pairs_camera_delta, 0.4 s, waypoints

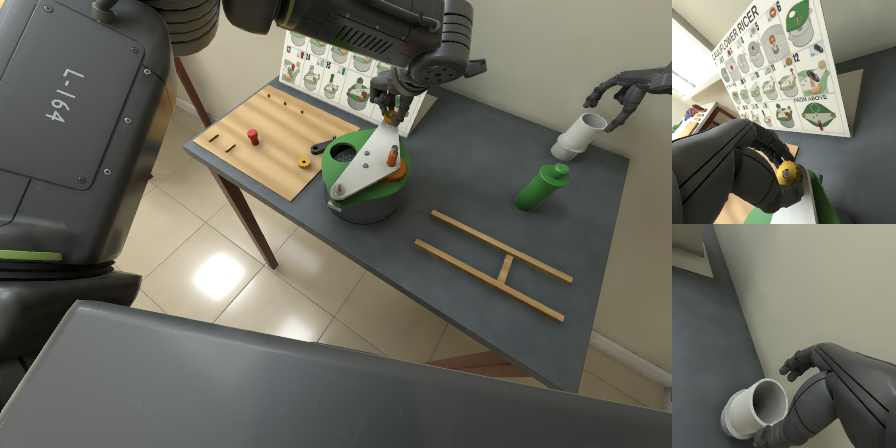R 553 -229 562, 0 49 87, -3 -87 49, 63, tips 13 2 104, 20 77 106, 5 77 105, -9 33 55, -18 33 50. L 109 -212 527, 0 50 87, 31 83 -48, 22, tips 14 -22 104, 20 -56 105, 5 -56 105, -8 -34 53, -17 -33 47. Base. Head 10 60. Camera 486, 0 -50 -87

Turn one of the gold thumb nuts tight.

R: position x=-1 y=+0 z=+0 rotation rx=+0.0 ry=+0.1 rz=+0.0 grip=+1 thumb thumb_x=+0 thumb_y=+0 thumb_z=+0 index index_x=+1 index_y=+0 index_z=+0 ring ring_x=+0 ring_y=+0 ring_z=+0 little little_x=+0 little_y=+0 little_z=+0 | L: position x=-2 y=+1 z=-1 rotation rx=+0.0 ry=+30.5 rz=+52.7 grip=-15 thumb thumb_x=+0 thumb_y=-9 thumb_z=-3 index index_x=-1 index_y=+7 index_z=-1 middle middle_x=+0 middle_y=+5 middle_z=-2 ring ring_x=-1 ring_y=+0 ring_z=-3 little little_x=+0 little_y=+0 little_z=-3 | base forward=+0 left=+0 turn_left=+0.0
